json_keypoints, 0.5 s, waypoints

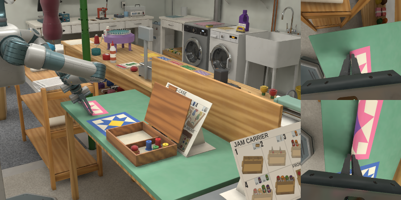R 539 91 22, 42 -3 -91, 91 -6 42, 7. L 555 326 21, 42 -3 -91, 91 -6 42, 7. Base. Camera -254 -2060 913, 47 81 -34, 87 -50 0
{"right": {"points": [488.7, 94.5, 131.1, 526.7, 91.6, 16.6, 550.8, 89.9, 27.7]}, "left": {"points": [504.2, 329.3, 130.2, 566.5, 325.5, 26.9, 542.5, 327.1, 15.8]}, "base": [0.0, 0.0, 0.000]}

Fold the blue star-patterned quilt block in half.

{"right": {"points": [472.2, 95.1, 137.1, 507.3, 92.9, 21.1, 537.8, 90.7, 35.3]}, "left": {"points": [488.3, 330.9, 135.6, 553.9, 326.8, 33.7, 523.3, 328.9, 19.5]}, "base": [-0.1, 0.1, 0.000]}
